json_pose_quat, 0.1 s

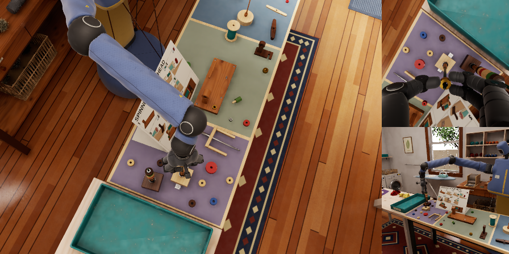R 969 -582 223, 0 0 -100, -65 -76 0, 15, tips 0 -21 159, 15 15 159, -15 19 160. Base. Camera 1157 -827 1430, -20 30 -93, 78 63 3
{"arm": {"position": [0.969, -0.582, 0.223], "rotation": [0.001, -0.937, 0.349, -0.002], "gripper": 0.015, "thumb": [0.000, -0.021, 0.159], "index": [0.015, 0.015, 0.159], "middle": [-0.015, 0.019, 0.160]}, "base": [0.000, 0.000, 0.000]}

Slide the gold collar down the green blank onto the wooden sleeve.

{"arm": {"position": [0.969, -0.582, 0.202], "rotation": [0.001, -0.937, 0.350, -0.002], "gripper": 0.001, "thumb": [0.000, -0.018, 0.158], "middle": [-0.015, 0.013, 0.157]}}
